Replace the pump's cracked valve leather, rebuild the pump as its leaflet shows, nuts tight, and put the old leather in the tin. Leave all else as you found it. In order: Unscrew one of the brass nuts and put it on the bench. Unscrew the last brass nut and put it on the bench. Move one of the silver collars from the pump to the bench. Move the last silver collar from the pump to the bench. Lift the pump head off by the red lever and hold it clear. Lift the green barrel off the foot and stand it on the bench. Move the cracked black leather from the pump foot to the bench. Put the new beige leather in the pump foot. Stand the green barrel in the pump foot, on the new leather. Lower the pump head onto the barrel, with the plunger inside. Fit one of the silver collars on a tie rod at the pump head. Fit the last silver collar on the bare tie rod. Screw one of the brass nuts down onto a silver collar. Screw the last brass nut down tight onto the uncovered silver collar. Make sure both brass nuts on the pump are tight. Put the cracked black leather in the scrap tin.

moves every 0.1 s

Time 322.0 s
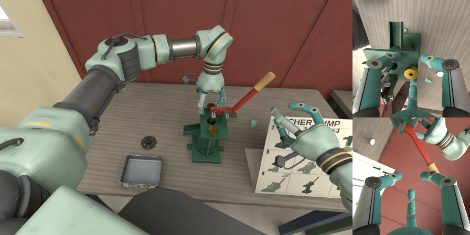C548 R574591333476512596497401511046t500469647i527515646m473516646e637572227 L527618366499599487454511588051t500532646i528484647m466487648e461557346 E526548

L454498493m504497499
L461499515m510499498
L481499532m510505497
L512500531m508506498
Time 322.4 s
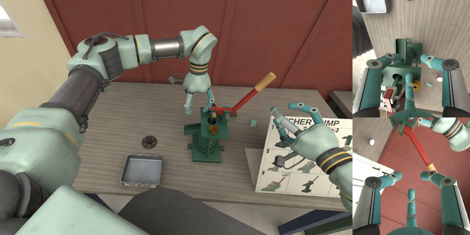C548 R574590334476512596497401511046t500469647i527515646m473516646e638572229 L516618368499599486455512589050t500532646i528484647m474477646e452557348 E526548

L536501516m504506499
L542501494m500504500
L534500478m494501502
L512499470m493497502
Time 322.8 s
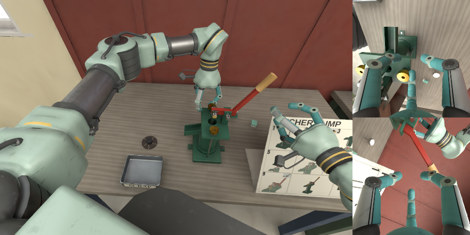C549 R574591333476512596497401512046t500469647i527515646m473516646e637572227 L526619370499599486454512588043t500532646i528484647m477491644e464556345 E526548

L490498470m494494503
L467497478m498492502e466506503
L454498491m505495500e458505502
L460499514m513499498e474502501
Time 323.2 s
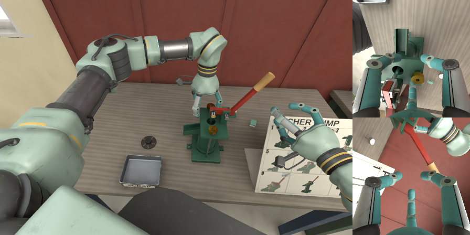C548 R574591333476512596497401511046t500469647i527515646m473516646e637572228 L521618363499599487455511589058t500532646i528484647m459477649e454558347 E526548

L479499533m517505497
L511500532m513508497
L535501517499499500500t500497500i497502500m503506499
L541499498499497498500t500499500i498501499m499504500
